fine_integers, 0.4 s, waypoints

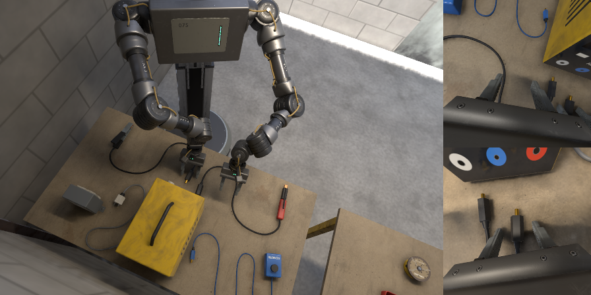R 530 -85 21, 49 -20 -85, -38 -93 0, 61. L 654 74 107, 48 -22 -85, -41 -91 0, 59. Base. Camera 970 -104 1238, -41 14 -90, 14 99 9
53020,-8548,2079,28667,-5611,8242,6100,65369,7449,10734,28457,-6054,8169,5949,0,0,0

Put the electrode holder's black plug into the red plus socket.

52991,-8746,1479,28679,-5638,8265,2100,65418,7407,10806,28462,-6059,8167,5949,4,0,5
